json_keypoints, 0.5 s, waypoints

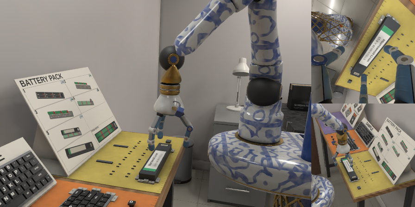R 360 173 80, 1 0 -100, 100 -6 1, 106, tips 0 -58 147, 54 33 149, -52 33 149. Camera 256 968 378, 17 -96 -22, -98 -18 3
{"arm": {"points": [358.4, 172.1, 199.6, 297.0, 176.4, 78.9, 422.6, 168.7, 80.4], "thumb": [0.0, -57.8, 147.0], "index": [53.9, 33.2, 148.7], "middle": [-52.2, 33.1, 149.2]}}

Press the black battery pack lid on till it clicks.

{"arm": {"points": [320.9, 175.2, 259.7, 256.4, 179.5, 139.5, 386.3, 171.4, 139.9], "thumb": [0.0, -63.1, 146.9], "index": [54.9, 31.2, 146.7], "middle": [-54.8, 32.4, 147.0]}}
